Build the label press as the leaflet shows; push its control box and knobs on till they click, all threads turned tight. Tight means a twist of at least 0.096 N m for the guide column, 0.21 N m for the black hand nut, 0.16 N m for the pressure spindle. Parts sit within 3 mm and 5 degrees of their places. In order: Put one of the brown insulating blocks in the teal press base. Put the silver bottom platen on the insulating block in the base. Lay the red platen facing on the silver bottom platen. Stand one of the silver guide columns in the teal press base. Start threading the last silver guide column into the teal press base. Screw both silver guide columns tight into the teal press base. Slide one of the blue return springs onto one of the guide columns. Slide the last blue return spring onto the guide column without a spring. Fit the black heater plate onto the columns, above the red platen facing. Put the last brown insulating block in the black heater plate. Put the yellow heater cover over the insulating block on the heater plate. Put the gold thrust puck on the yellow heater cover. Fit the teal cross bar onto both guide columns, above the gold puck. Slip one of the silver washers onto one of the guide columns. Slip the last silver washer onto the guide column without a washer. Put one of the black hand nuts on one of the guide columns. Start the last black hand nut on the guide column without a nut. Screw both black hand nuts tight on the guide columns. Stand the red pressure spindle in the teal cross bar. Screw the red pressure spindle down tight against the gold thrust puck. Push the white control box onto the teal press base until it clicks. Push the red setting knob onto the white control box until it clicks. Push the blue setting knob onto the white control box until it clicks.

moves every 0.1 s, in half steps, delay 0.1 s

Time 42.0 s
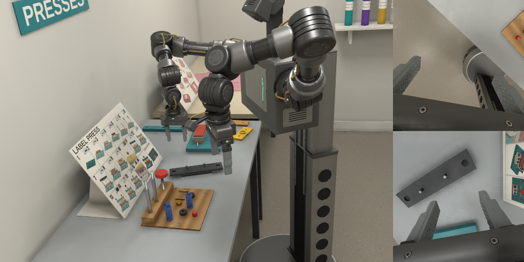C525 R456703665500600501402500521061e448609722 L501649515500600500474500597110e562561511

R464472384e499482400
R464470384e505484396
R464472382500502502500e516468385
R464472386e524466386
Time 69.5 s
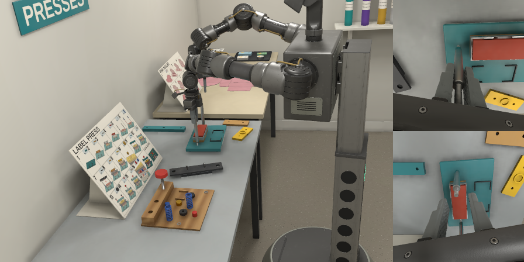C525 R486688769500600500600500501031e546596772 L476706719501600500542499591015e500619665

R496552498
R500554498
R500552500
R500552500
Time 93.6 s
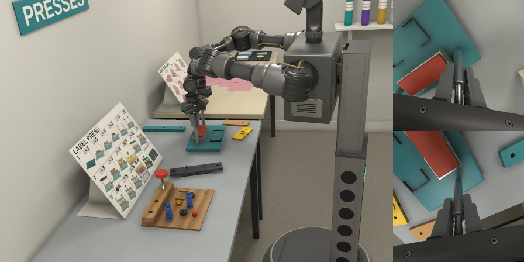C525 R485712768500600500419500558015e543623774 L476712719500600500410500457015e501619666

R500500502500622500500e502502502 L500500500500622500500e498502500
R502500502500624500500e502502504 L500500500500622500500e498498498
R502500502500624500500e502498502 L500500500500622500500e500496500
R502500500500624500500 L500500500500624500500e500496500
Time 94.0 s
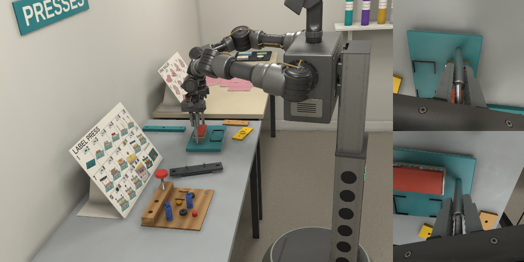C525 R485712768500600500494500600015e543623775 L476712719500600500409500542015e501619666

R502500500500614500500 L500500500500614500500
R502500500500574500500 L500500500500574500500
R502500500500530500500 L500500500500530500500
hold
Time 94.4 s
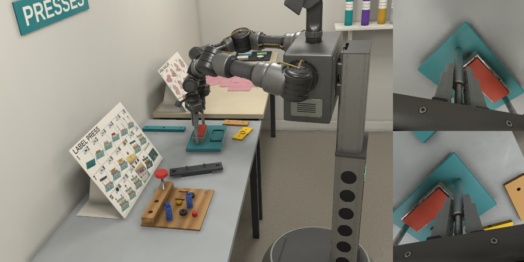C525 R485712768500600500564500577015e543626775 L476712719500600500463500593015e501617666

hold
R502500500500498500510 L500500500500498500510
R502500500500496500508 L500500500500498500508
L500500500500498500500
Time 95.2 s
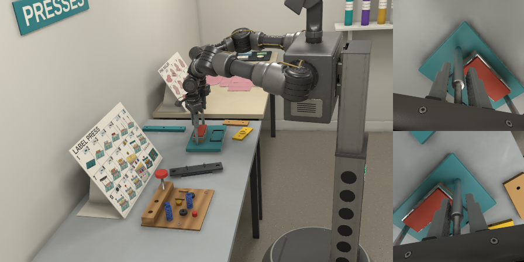C525 R485712769500600500563500577023e543625775 L476712719500600500462500592025e501617666

R500498500500392500500 L500500498500396500500
R500498500500380500500 L500500500500380500500
R500500500500378500500 L500500500500376500500
R500500500500378500500 L500500500500378500500
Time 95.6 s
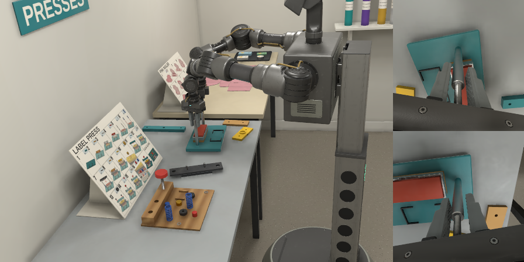C525 R485712769500600500495500600023e543621774 L476712719500600500411500546023e501622666

R500500500500378500500 L500500498500378500500e500508498
R500500498500378500500e498488496 L500500498500378500500
R500498498500376500500e500500500 L502498500500378500500e502498500
R500500500500378500500e502504502 L502502500500380500500e502496502
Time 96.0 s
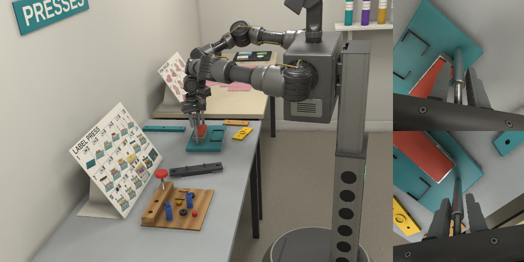C525 R485712769500600500419500558023e542617773 L476711719500600500409500459023e500625665

R500500500500376500500e500500500 L500498502500376500500e502496500
R500500500500378500500e500500500 L500500500500378500500e502502500
R500500498500376500500e502500502 L500500498500376500500e500502500
R500498498500376500500e502498502 L500500498500376500500e500500500
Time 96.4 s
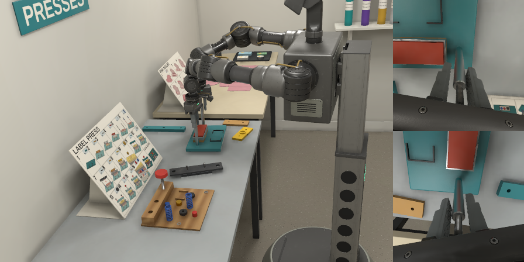C525 R485712768500600500403500474023e542617773 L476712719500600500473500404023e500625665

R502500500500376500500e502498502 L500500498500376500500e500500500
R500500500500376500500e500500502 L500500500500376500500e500498500
R500500500500378500500e500500502 L500498500500378500500e500498500
R500500500500378500500e502500502 L502500500500378498500e502500502
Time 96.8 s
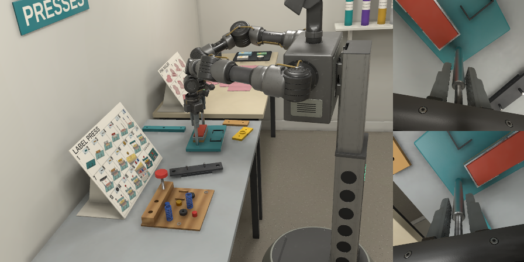C525 R485712768500600500460500408023e542617773 L476712719500600500559500419023e500625665

R500500500500378500500e502498502 L502500500500376498500e502500502
R500500500500378500500e502498502 L500500500500378500500e502500500
R502500500500378500500e502498502 L500498500500378500500e500502498
R502498500500376500500e502500502 L500500498500376500500e498502498
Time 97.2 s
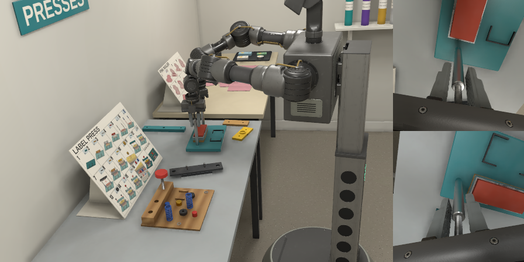C525 R485712768500600500545500411023e542617773 L476712719500600500600500494023e500625666

R500498500500378500500 L500500498500378500500e498500498
R500500500500378500500e499486494 L500500500500378500500e498500502
R500500500500386500500 L500498500500386500500
R500500500500426500500 L500500500500426500500
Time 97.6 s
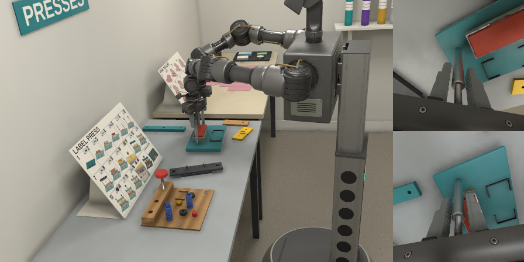C525 R485712769500600500598500479023e542615772 L476712719500600500568500574023e500625665

R500498500500472500500 L500500500500472500500
R500500498
R500500498500500500500 L500500500500500500500
hold
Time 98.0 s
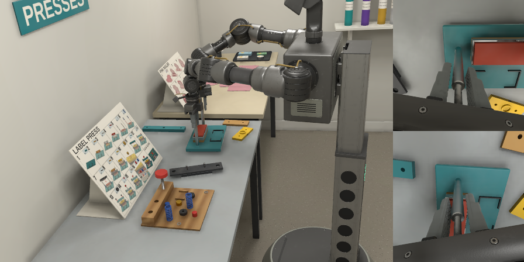C525 R485712769500600500599500512023e542614771 L476712719500600500540500592023e500627666

R500500500500500500487 L500500500500500500487
hold
R500500500500502500500 L500500500500502500500
hold
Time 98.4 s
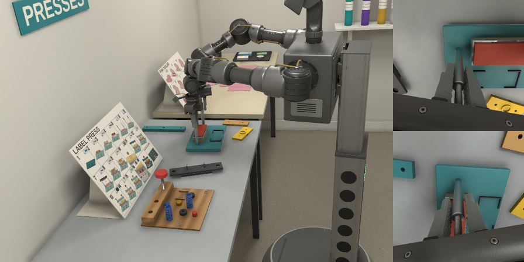C525 R485712769500600500599500512015e542614771 L476712719500600500540500592016e501627666

R502498500500506500500 L502500500500506500500
R502498500500522500500 L502500500500520500494
R500498500500544500494 L500500500500540500500
R500498500500576500500 L502500500500574500500
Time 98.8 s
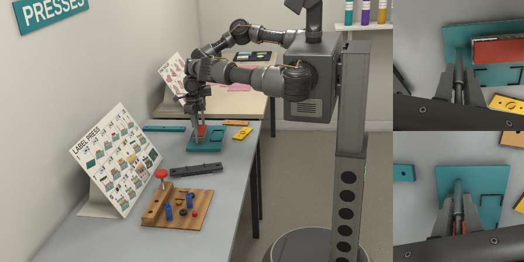C525 R485712768500600500600500500015e542614772 L476712719500600500549500587015e500626666

R500498500500604500500 L502500500500604500500e500474500
R500498500500620500500 L500500500500618500500
R500498500500622500500 L500500500500620500500
R500498498500624500500 L500500500500624500500
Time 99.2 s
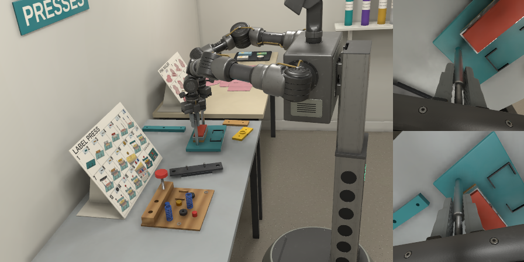C525 R485712768500600500573500432015e542619773 L476712719500600500595500531015e501622666

R500498500500622500500 L500500500500622500500e500488500
R500500500500624500500e502512504 L500500500500622500500e498498500
R500500500500624500500e502500502 L500500500500622500500e500502502
R500500500500624500500e502498502 L500500500500624500500e500500502
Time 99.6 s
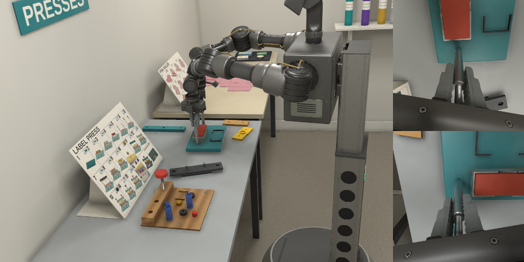C525 R485712768500600500504500400015e542623774 L476712719500600500590500456015e501619666

R500500500500618500500 L500500500500618500500e498504500
R500498500500590500500e500504504 L500500500500590500500
R500498500500560500500e500496500 L500500500500560500500e496502498
R500498500500546500500 L500500500500546500500
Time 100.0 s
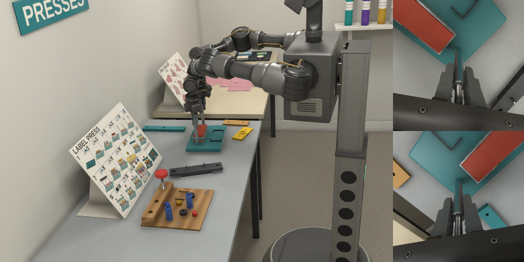C525 R485712768500600500428500430015e543624775 L476712719500600500526500404015e501619666

R500498500500542500500 L500500500500542500500
R500498500500540500500e500494500 L500500500500540500500e500498500
R500498500500544500500 L500500500500544500500
R500500502500572500500e500494498 L500500500500572500500e498504500
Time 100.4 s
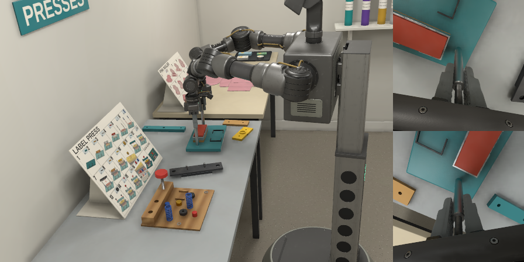C525 R485712768500600500411500455015e543624774 L476712719500600500496500400015e501619666

R500500502500604500500 L500500500500604500500e500504500
R500500502500620500500e500500500 L500500500500620500500e498502498
R500498502500624500500e500494500 L500500500500624500500e498498498
R500498502500624500500e500496502 L500500500500622500500e498500498
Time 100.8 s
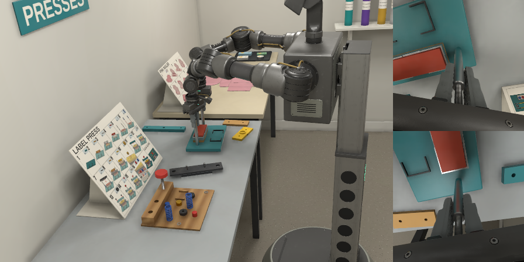C525 R485712768500600500404500527015e543624775 L476712719500600500430500429015e501619666

R500498502500622500500e500502502 L500500500500622500500e498500498
R500498502500624500500e500498498 L500500500500624500500e500500500
R502498502500624500500e500496502 L500500500500624500500e498500498
R502498502500622500500e500498500 L500500500500622500500e498500498
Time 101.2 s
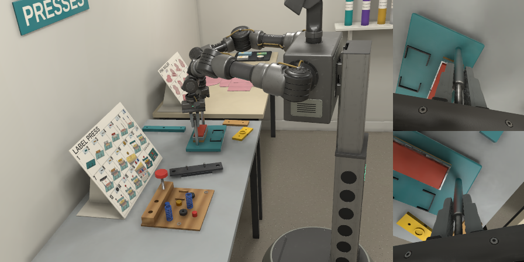C525 R485712768500600500461500592015e543623775 L476712719500600500400500510015e501619666

R502498502500624500500e500502500 L500500502500624500500e500500500
R502498500500624500500e500498502 L500500502500622500500
R502498500500614500500 L502500500500614500500
R502498500500572500500 L502500500500574500500
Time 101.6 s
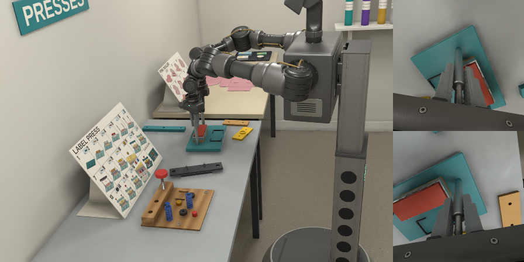C525 R485712768500600500537500593015e543623775 L476712719500600500436500577015e501618666

R502498500500530500500
hold
L500500500500500500500
hold
hold
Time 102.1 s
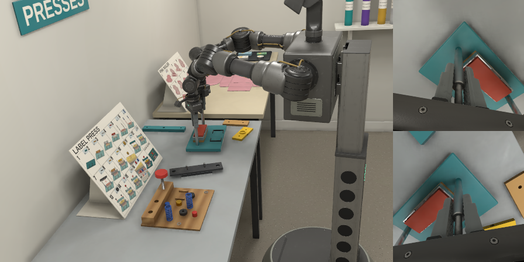C525 R485712768500600500565500576015e543625775 L476712719500600500464500593015e502616666

R502498500500498500510 L502500500500498500510
R502498500500498500508 L502500500500498500508
R502498500500498500500 L502500500500498500500
R500498500500494500500 L500498500500494500500
R500500500500470500500 L500498500500470500500
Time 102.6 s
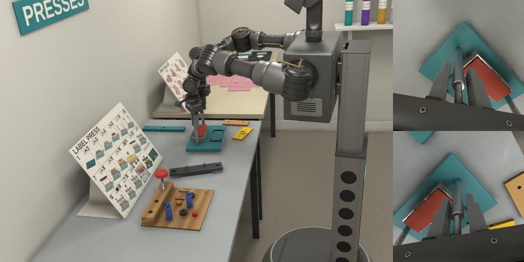C525 R485712769500600500564500577023e543625775 L476712719500600500463500593023e502616666

R498500498500440500500 L500500500500442500500
R498500500500410500500e498478496 L500500500500412500500e496528498
R500500498500390500500 L500500500500390500500
R502500500500380500500 L500500498500380500500
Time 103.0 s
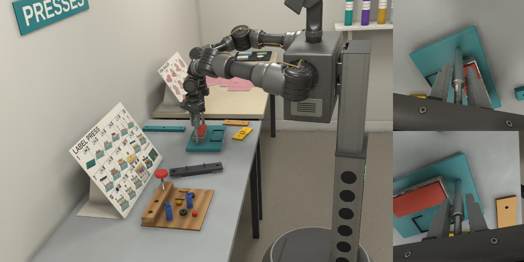C525 R485712769500600500520500598023e543622774 L476712720500600500423500564023e501619666

R500498500500378500500 L500500498500378500500
R500498500500378500500 L500500500500378500500
R500500498500376500500e498490496 L500500500500376500500e500510500
R500500498500378500500e500500500 L500500500500378500500e502500500
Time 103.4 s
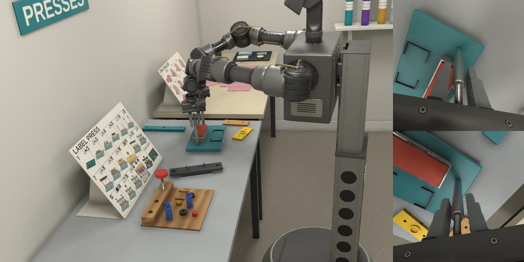C525 R485712769500600500436500577023e542618773 L476712719500600500402500481023e500625666

R500500500500378500500 L500498500500378500500e500498500
R500500500500378500500e500498498 L502500500500378500500e500502502
R500500500502376500500e502506502 L500500498500376500500e500502500
R502502500502378500500e504506504 L500500498500376500500e500500500
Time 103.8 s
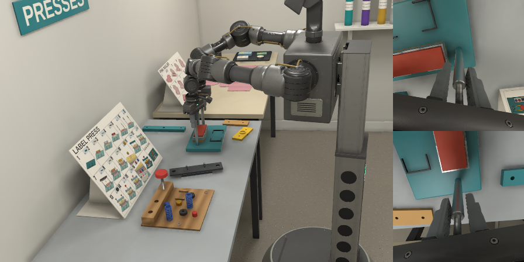C525 R485712768500600500400500500023e542617772 L476712719500600500453500412023e500625666

R500498500500378500500e502500502 L500498500500378500500e500498500
R500498500500376500500e500500500 L500498500500378500500e502498500
R500500498500386500500 L500500500500386500500e500496502
R500500498500426500500 L500500500500424500500
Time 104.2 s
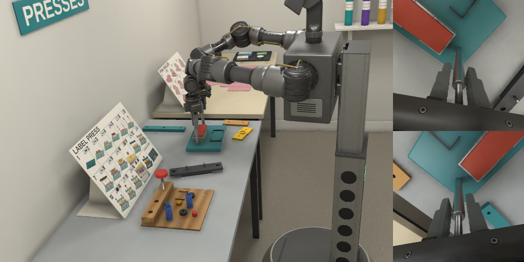C525 R485712769500600500437500422023e542617773 L476712719500600500538500407023e500625665

R500498500500472500500
hold
R500500500
R500500500500500500487 L502500500500500500487
hold
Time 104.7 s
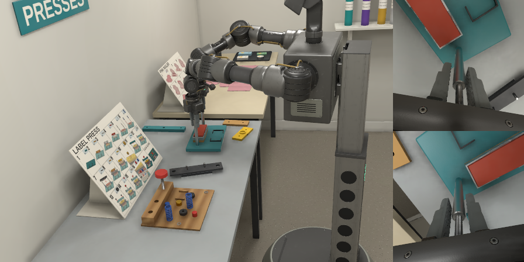C525 R485712769500600500455500410023e542616772 L476712719500600500558500418023e500625666

R500500498500502500500 L500500498500502500500
hold
R500500500500506500500 L498500500500506500500
R500500500500520500494 L500500500500520500500
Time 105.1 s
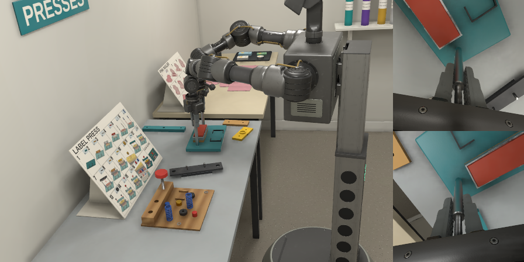C525 R485712768500600500455500411015e542616772 L476712719500600500557500418016e500625666

R500500500500538500500 L500500500500540500494
R500500500500570500500 L500500500500572500500
R500500500500598500500 L500500500500600500500
R500500500500614500500 L498500500500618500500
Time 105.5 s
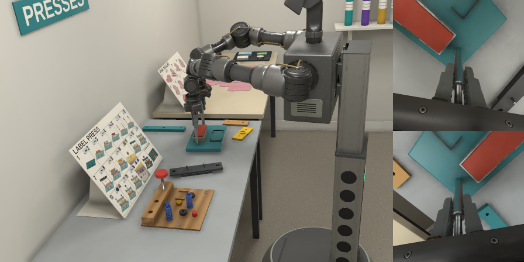C525 R485712768500600500425500434015e542618773 L476712719500600500521500402015e500623666

R500500500500616500500 L498500500500620500500
R500500500500616500500e504516504 L498500500500620500500e504492504
R500500500500616500500e502508504 L498500500500620500500e502500502
R500500500500616500500e502502502 L500500500500620500500e498502500
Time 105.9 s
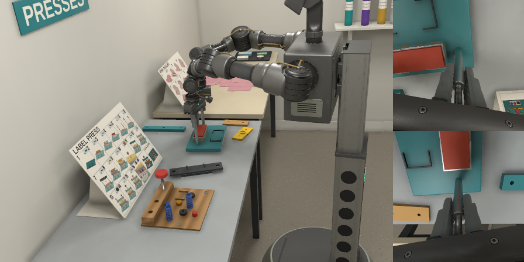C525 R485712768500600500401500512015e542623774 L476712719500600500439500421015e501619666

R500500500500616500500e502498502 L500500502500618500500e500500502
R500500500500616500500 L500500502500620500500e502500502
R500500500500614500500e502502502 L500500502500620500500e500498502
R500500500500616500500e500496500 L500500502500620500500e498498500
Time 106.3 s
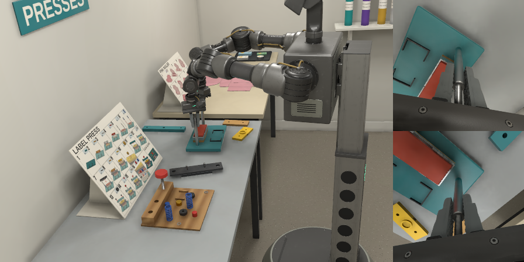C525 R485712768500600500442500582015e543624774 L476712719500600500400500495015e501619666

R500500500500614500500e500492498 L500500502500618500500e500502502
R500500502500602500500 L500500502500604500500e498502500
R500500502500584500500e500498502 L502500502500586500500
R500500502500566500500 L502500502500566500500e500494500
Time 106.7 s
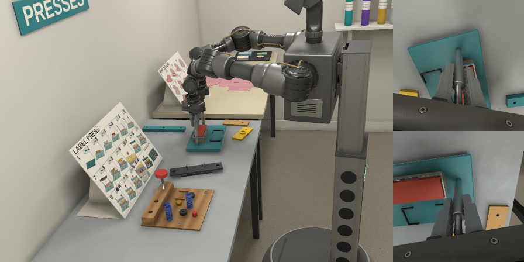C525 R485712768500600500515500599015e543623774 L476712719500600500425500566015e501619666

R500500502500550500500 L502500502500550500500
R500500502500530500500 L502500502500530500500
R500500502500516500500 L502500500500516500500
R502500500500508500500 L500500500500510500500
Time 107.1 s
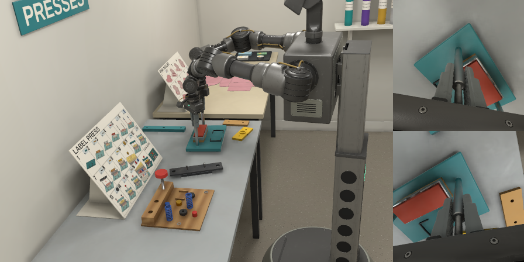C525 R485712768500600500544500590015e543624774 L476712719500600500449500586016e502618666

R500500500500500500500 L500500500500500500500
hold
hold
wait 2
R502500502500504500500 L500498500500504500500
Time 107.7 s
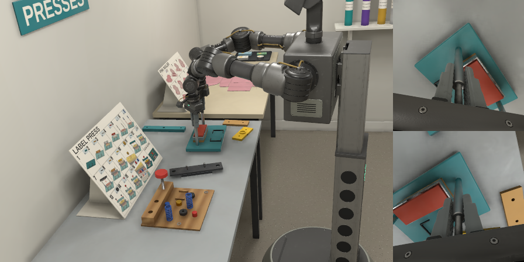C525 R485712768500600500545500589015e543624774 L476712719500600500450500586015e502618666

R502498502500508500500 L500498500500508500500
R502498502500508500500 L500498500500508500500
hold
hold
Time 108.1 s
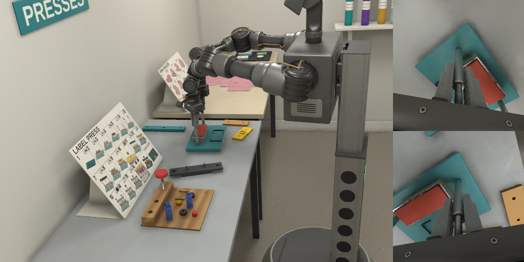C525 R485712768500600500548500588015e543625775 L476712719500600500452500588015e501618666

hold
hold
L500496500
hold
hold
R500498502500502500513 L500496500500502500513
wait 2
L500496500
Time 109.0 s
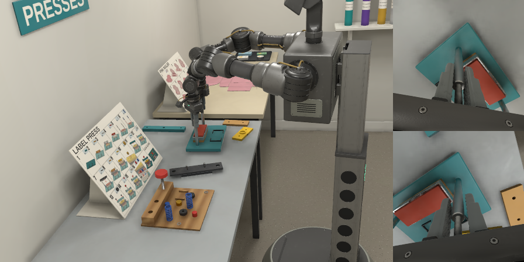C525 R485712769500600500548500588028e543625775 L476712719500600500453500588020e502618666

hold
hold
R500494498 L500494500
R500482500e502480504 L502482500
R502462500e504462502 L502462500
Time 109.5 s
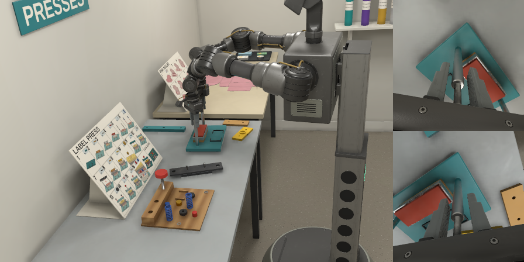C525 R485712769500600500549500587028e543624775 L476711719500600500454500589028e502617666

R502442500e506454503 L500442498
R502430498e506446499 L500432498
R500428498e506442495 L502428498
R508426503500498500500e516438503 L501428486500496500500
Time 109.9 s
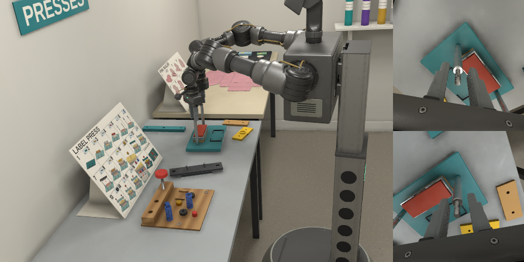C525 R485701769500600500549500587028e544615775 L476701719500600500454500589028e502610665

R525424512500496500500e531432519 L501430462500488500500
R556442527500490500500e552438547 L504452432500480500500
R587474540500484500500 L507486398500472500500
R608504549500482498500 L508516380500466498500
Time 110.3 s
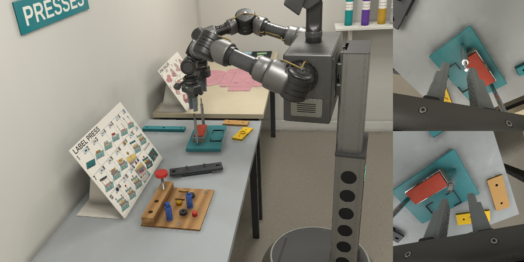C525 R490687772500600500545500589028e550602779 L476687712499600500447500585028e498598655

R614514554500480498500 L506526378500464498500
R614516554500480500500 L508528378498464498500
R614516552500480500500 L509526376498464500500
R616516554500480498500e603504563 L509526372498464500500
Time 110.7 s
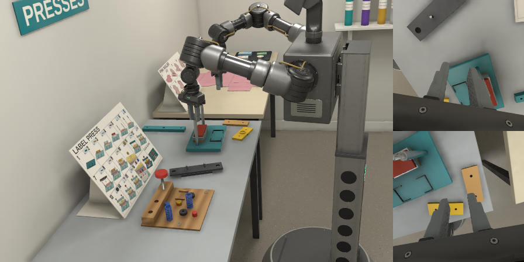C525 R513689782500600500533500595028e570601798 L478691687500600500427500569028e486598630

R612516552500480498500e602504553 L511526376500464500500
R606516549498480500500e604510547 L509526374500464498500
R595514544500482500500 L507526374500464498500
R572510532500488498500 L506526378500466500500
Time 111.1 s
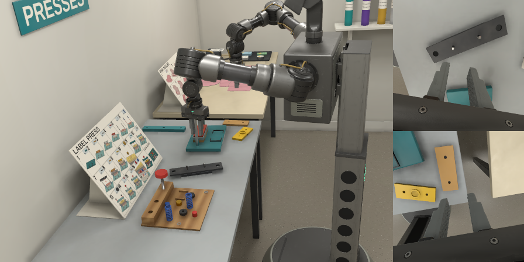C525 R537692794499600500518500598028e592602810 L480697660500600500412500547028e482601605

R548506522500492498500 L509526376498464500500e512514389
R525502512 L507526376498464498500
L507526376500464498500
R500500500 L507526376500466500500
